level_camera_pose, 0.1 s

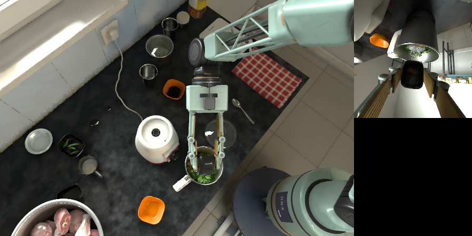R 124 772 153, 3 47 -88, 100 1 4, 58. Base. Camera 966, 4 93 36, 100 -4 0
R531693288503547412600501504058 B500500500

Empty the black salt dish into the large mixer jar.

R531694290503535406600500504053
